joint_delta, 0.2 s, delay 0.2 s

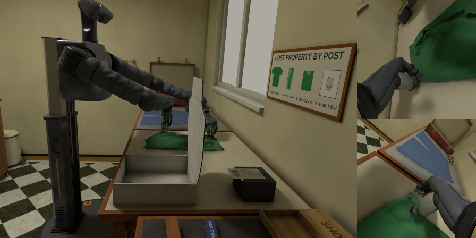R joints 63 -4 -92 74 76 -45 -19, 409 226 40, 0 4 -100, -7 100 4, 41, tips 15 19 125, 21 75 125, 4 75 125, -12 75 122, -28 78 109. L joints 65 25 -78 43 109 -48 -77, 692 175 24, 18 2 -98, -29 96 -4, 0, tips 14 -51 120, 22 -59 127, 3 -55 125, -12 -49 122, -27 -52 110. Torso joints 689. Base. Camera 495 -1186 442, 0 97 -23, 100 1 5

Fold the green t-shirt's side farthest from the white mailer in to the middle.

R498500502495507499489501t500499500i500500500m500500500r500500500l500501500 Lt503494497i498515495m501505497r500500500l500500500 B500500500
